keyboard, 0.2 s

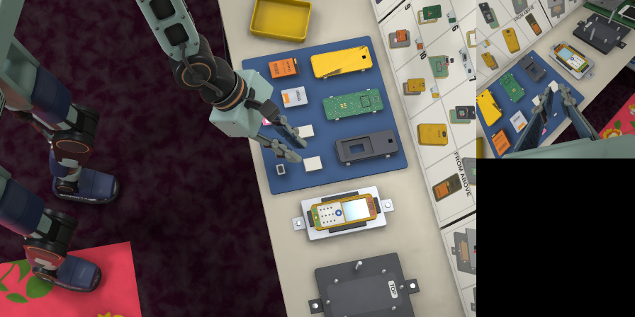R 46 1292 504, 56 81 -19, -33 0 -94, 16. Camera 2194, -4 94 35, 100 4 0

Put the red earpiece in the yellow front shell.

> a11 w28 k1 e8 l2
